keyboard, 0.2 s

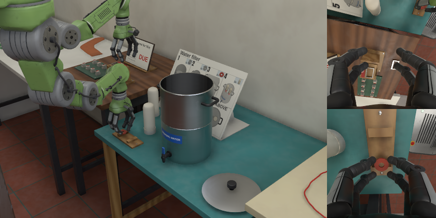R -203 846 1406, 0 100 0, -77 0 -64, 22, tips 19 -18 147, 18 20 147, -18 20 147, -18 -19 147. L -193 608 1650, 0 100 0, -65 0 -76, 57, tips 18 37 146, 18 -36 146, -18 -37 147, -18 36 146. Base. Camera 886, -1 47 88, 100 3 0

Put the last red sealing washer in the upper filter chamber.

R> f9 x6 thumb 0 1 -2 index 0 -4 -2 middle 0 -4 -2 ring 0 4 -2
